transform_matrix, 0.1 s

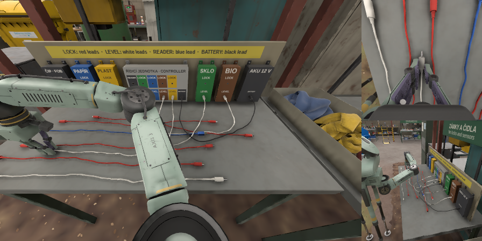R 508 499 24, 0 8 -100, 100 -3 0, 12. Base. Head 0 42. Camera 240 0 408, 74 0 -67, 0 -100 0
matrix: 0.029 1.000 0.001 0.508 0.997 -0.029 0.076 0.499 0.076 -0.001 -0.997 0.024; gripper: 0.012
base: 0.000 0.000 0.000
head: 0.001 0.732

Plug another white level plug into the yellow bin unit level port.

matrix: 0.083 0.997 0.005 0.510 0.994 -0.083 0.076 0.492 0.076 -0.002 -0.997 0.052; gripper: 0.000
